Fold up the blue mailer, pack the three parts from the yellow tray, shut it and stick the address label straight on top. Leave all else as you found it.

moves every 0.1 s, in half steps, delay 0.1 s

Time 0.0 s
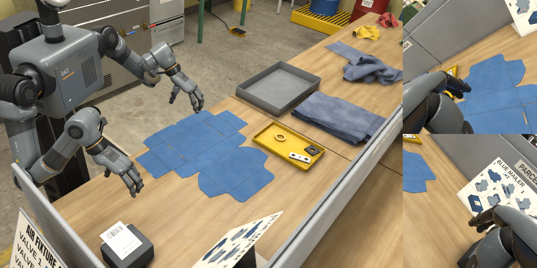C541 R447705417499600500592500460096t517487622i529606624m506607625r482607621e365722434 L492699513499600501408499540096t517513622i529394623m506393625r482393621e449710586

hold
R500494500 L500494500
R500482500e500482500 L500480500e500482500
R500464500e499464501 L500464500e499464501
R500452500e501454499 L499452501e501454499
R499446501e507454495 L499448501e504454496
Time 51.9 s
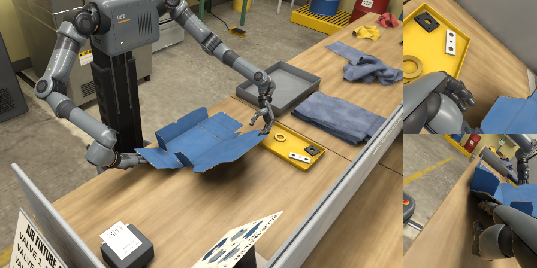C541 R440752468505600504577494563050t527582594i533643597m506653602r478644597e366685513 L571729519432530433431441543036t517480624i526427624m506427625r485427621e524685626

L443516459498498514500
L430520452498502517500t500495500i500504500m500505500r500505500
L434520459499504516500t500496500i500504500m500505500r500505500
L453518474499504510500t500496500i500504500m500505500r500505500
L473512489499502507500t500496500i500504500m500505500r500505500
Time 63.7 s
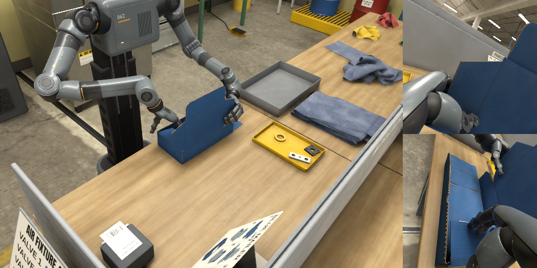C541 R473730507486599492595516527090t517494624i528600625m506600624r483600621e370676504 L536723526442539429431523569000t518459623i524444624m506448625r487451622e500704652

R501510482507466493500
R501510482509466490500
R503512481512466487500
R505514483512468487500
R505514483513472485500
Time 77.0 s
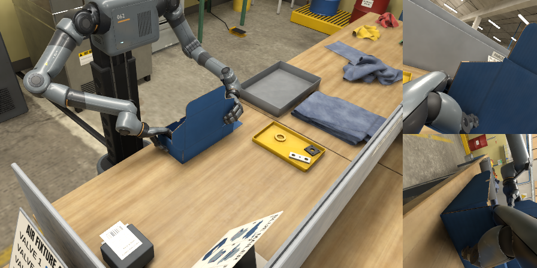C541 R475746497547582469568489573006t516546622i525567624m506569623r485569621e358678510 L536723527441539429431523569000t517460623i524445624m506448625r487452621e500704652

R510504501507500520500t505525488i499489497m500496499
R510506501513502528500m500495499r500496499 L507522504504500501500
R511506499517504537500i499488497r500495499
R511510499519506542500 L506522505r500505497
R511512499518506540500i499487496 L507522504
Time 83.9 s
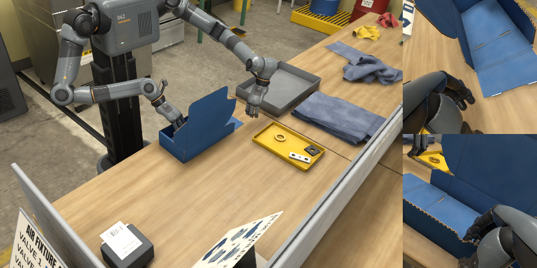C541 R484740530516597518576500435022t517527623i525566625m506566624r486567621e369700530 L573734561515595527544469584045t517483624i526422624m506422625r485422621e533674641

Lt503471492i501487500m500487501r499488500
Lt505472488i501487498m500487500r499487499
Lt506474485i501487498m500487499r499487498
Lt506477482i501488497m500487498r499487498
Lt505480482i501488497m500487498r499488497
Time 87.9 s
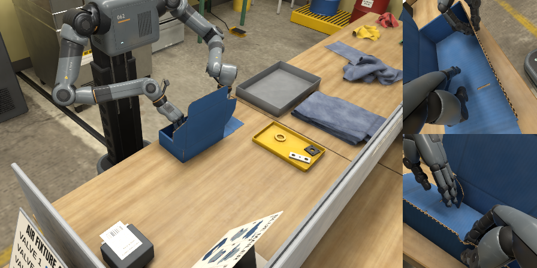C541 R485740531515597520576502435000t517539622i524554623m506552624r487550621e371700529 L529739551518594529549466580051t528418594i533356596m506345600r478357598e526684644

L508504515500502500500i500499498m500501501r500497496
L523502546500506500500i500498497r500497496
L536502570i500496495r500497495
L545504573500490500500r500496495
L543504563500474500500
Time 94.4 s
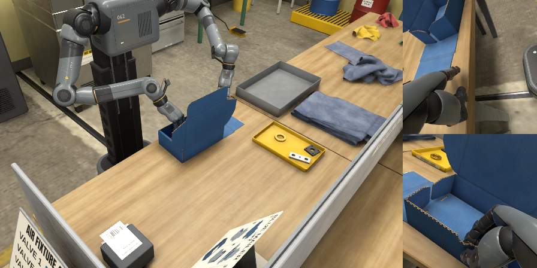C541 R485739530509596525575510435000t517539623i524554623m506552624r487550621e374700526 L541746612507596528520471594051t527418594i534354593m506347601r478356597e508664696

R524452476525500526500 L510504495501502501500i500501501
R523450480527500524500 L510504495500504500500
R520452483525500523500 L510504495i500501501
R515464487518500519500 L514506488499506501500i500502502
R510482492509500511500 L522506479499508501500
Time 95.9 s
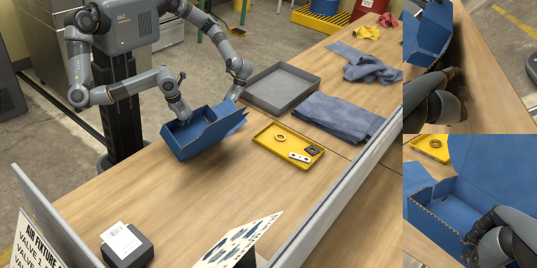C541 R490725525488587548569542441000t517539623i524554624m506552624r487550621e392695517 L546751579507599510554488584049t527418594i533357596m506347601r478356597e521680670

R495516509493500493500 L488506486m500499499
R489530515485500487500 Lm500499498
R484542521479500481500 Lm500500499
R481552524475500477500
R481554524475500477500
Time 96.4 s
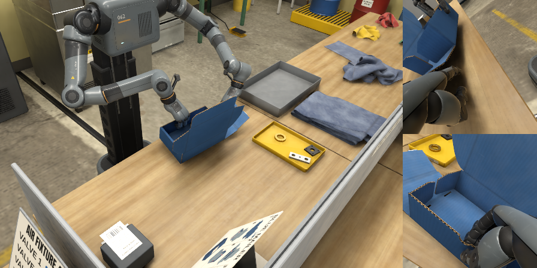C541 R487733528501594534573523436000t517539623i524554623m506552624r487549620e381698522 L545751577506599509554489583049t527418594i533357596m506347601r478356597e520681669

R481552524476500478500
R485544522481500483500t503527488i499486494r500499499 L504498496500504500500
R489530515488498492500 L504488487500508500500
R496520507496500496500 L500478476499514501500i500499499
R497518503500500500500 L497468468499522501500i500498498
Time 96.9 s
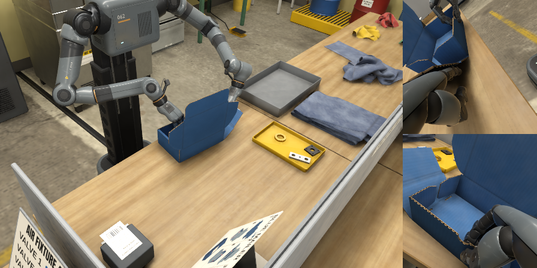C541 R485740531514597520576502435000t517539623i524554624m506552623r487549620e371700529 L545749575507599508559490580049t527418594i533358597m506347601r478356597e522681667

R499518501m500494497r500500501 L488464465501526501500
L483468465501526501500i500498498m500500501
L485478472500518500500i500499499m500501502
Rr500498499 L492490485499508501500i500500499
Li500497495m500497496
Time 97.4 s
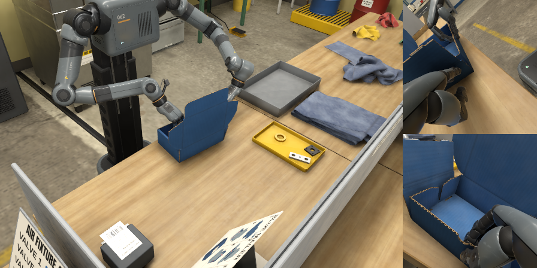C541 R485740531514597520576502435000t517539623i524554624m506552623r487549621e371700529 L541741567508599507573489568048t527418594i533357596m506351606r478356597e526680660

Li500497495m500493491
Li500498496m500492490
Li500500501m500491489
Li500502503
Li500502504
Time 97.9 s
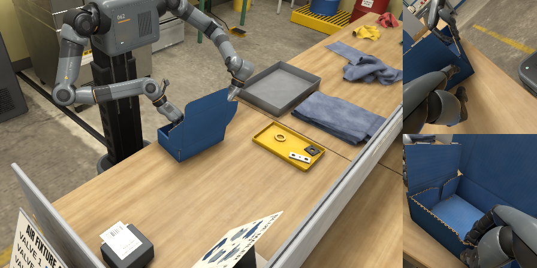C541 R485740531514597520576502435000t517539623i524554624m506552623r487549620e371700529 L541741567508599507573489568052t527418594i534355594m506343597r478356597e526680660

Li500502503m500499498
Lm500499498
L501494490497504503500t494529522i496530523m500553530r504542524
L496472469489510512500t490564530i494559529m500594520r505554525
R499516501 L491454451484512521500t492560524i494553521m500588507
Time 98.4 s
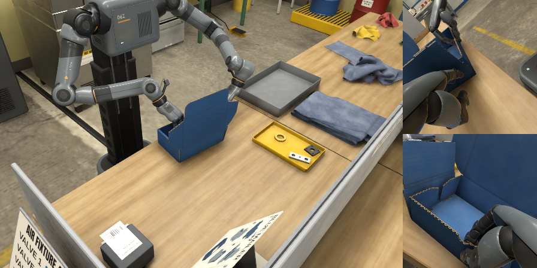C541 R485740531514597520576502435000t517539623i524554624m506552623r487549620e371700529 L540738564504600503575495566037t522444614i530386618m506396625r482391619e526680658

L485452451481510524500r502520503
L480458460479506527500t498522501i499510500m500504500r501510500
L477466469477502528500t499511500i500503500m500485506r501509499
L478476477477500528500m500483506r501508499
L481488480479500529500m500486504
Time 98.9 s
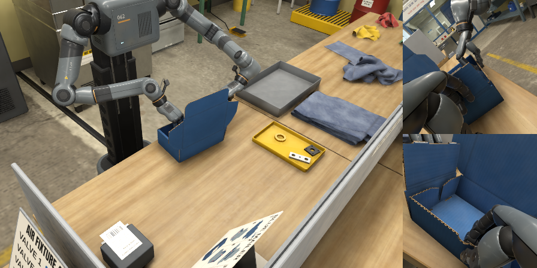C541 R485740531514597520576502435000t517539623i524554624m506552623r487549620e371700529 L534727553480597484576526560050t517489623i527417624m506427622r484418621e526683652

L486500482477500531500m500488502r500500499
L494508486477500531500m500490502r500498500
L497514489477500528500m500492501
L495518490477500528500m500495501
Rt502526487i499484493m500494498r500499500 L489522488480500525500
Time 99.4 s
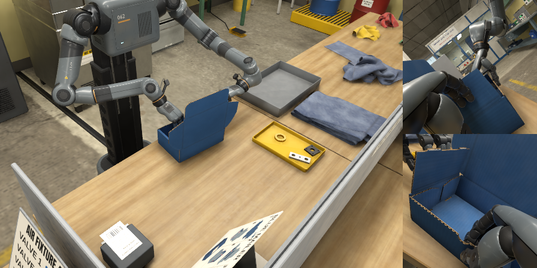C541 R485740531514597520576502435000t517539623i524554624m506552623r487549620e371700529 L530728548455582464565557551057t517489623i527417624m506413625r484417621e521690647

L482520481487500518500m500499500
L472520474493500510500m500501500
L466518472497500506500
L468516473501500499500m500499501
L473514479511500485500
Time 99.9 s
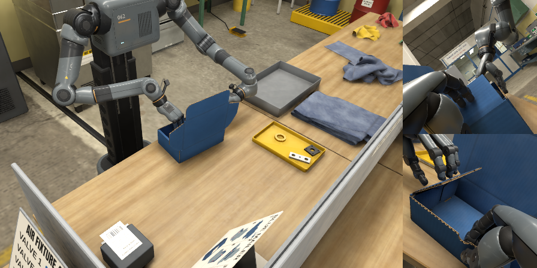C541 R485740531514597520576502435000t517540622i524554624m506552624r487549621e371700529 L523731542448575459559566547056t517489623i527418624m506416624r484417621e517694642

L481510485519500476500
L485508489523500472500
L490510491524500471500
L492512490523502469500m500501500
L494514489521504471500m500501500
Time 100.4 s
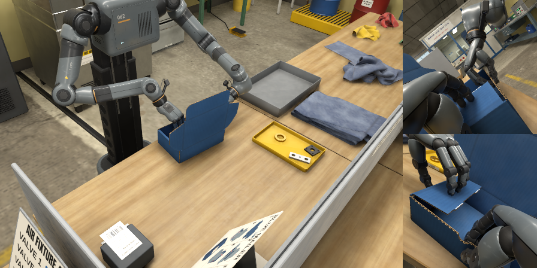C541 R485740531514597520576502435000t517540622i524555624m506552624r487549621e371700529 L519734539469592475572540556057t517489623i527418624m506415625r484417621e520691643

L497516492521504473500
L500516492517504478500
Lm500501500
hold
hold
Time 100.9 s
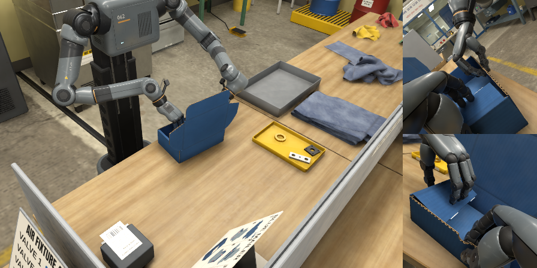C541 R485740531514597520576502435000t517540622i524555624m506552624r487549621e371700529 L519736538483598487579521558056t517489623i527418624m506416625r484417621e523688640

L501522501516500479500t500495500i500505500m500505500r500504500
L500538503531500460500r500505500
L503536503532500456500t500495500i500500501m500499500r500505500
L504530504529500459500t500496500i500498500m500497500r500505500
L504524504525500463500t500496500i500498500r500505500
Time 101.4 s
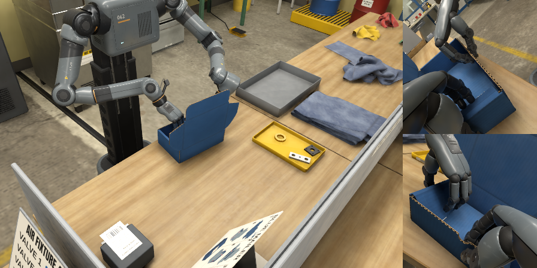C541 R485740531514597520576502435000t517540622i524555624m506552624r487549621e371700529 L520743539516598512579480558049t517483623i527419625m506417625r485424621e525685635

L501516501521500471500r500505500
L500512500513500482500t500497500r500499500
L500510500t500497500
L501508501500500500500t500497500
L504506501497500503500t500497500
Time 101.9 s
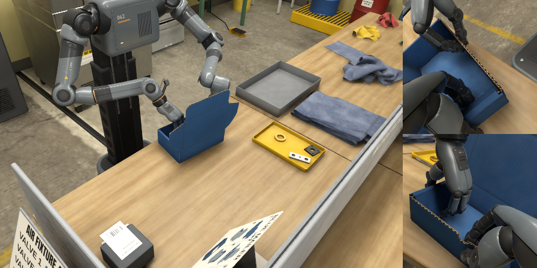C541 R485740531514597520576502435000t517540622i524555624m506552624r487549621e371700529 L520745540526595519576468556045t517479623i527419625m506416625r485424621e525685630

L506508503496500504500
L504508504495500506500t499498500
L506506505495500509500t499498500
L507506504495500509500t500498500
L507506504493500510500t500498500
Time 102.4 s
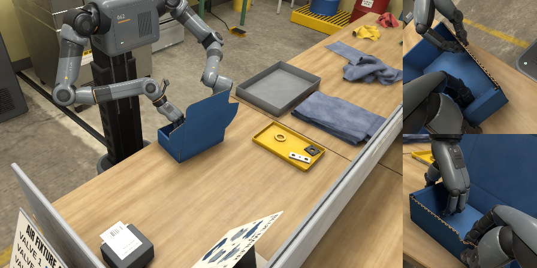C541 R485740531514597520576502435000t517540622i524555624m506552624r487549621e371700529 L521746540521597515578475557042t517476623i527418625m506416625r485423621e525685633

L507506504493500510500t500498500
L507506504493500507500t500498500
L507504504495500506500t500498500
Lt500498500
hold
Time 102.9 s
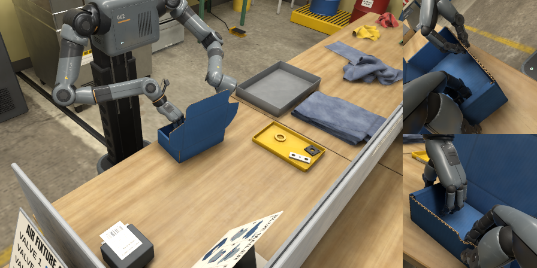C541 R485740531514597520576502435000t517540622i524555624m506552624r487549621e371700529 L522746541514598510579483558039t517473623i527418625m506416625r485423621e525686635

Lt500498500r500501500
Lr500501500
Lr500501500
Lt500499500r500501500
Lr500501500
hold
L504504501t500499500
L506504503497500500500
L506504503t500502500m500501500r500501500
L506504503497498500500t500498499i500504500m500502500
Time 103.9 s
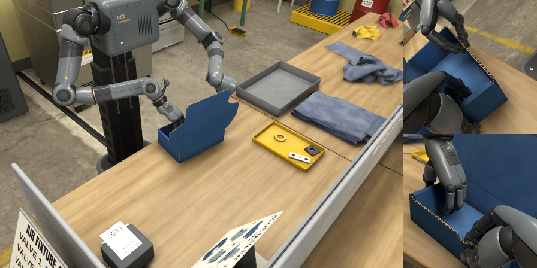C541 R485740531514597520576502435000t517540622i524555624m506552624r487549621e371700529 L522746541514599509579483558037t517470623i527418625m506416625r485422621e525686636

L506504503497498500500
L506504503497500500500
L506504503497500500500t500498500
R499516501 L504504501496498502500t500499500i500503500m500501500
L507504501t500499500
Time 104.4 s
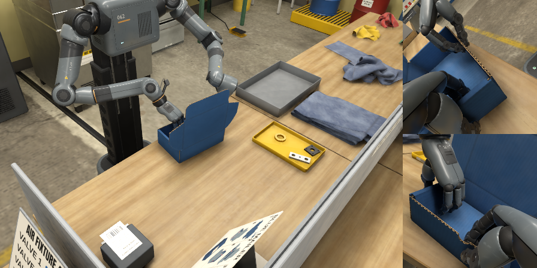C541 R485740531514597520576502435000t517540622i524555624m506552624r487549621e371700529 L523746541514599506579485559033t517468622i527419625m506418625r485422621e525686638

L506504503497500500500i500504500
Rt502525488i499483492r500498499 L506504503496500499500t500499500m500501500
L507504504
L509504502497498500500
L510504504497498500500
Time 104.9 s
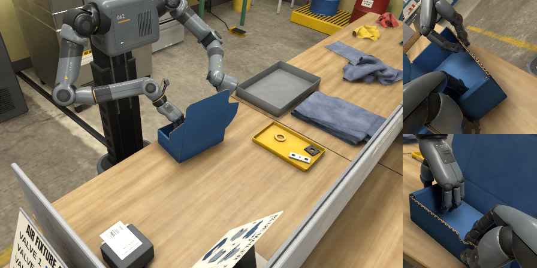C541 R485740531514597520576502435000t517540622i524554624m506552624r487549621e371700529 L523746541514599503579487560032t517467622i527419625m506419625r485422621e524686639

L510506504496500499500
L510506504496500499500
L513506504
L513506504497498500500r500501500
L513506504496498499500
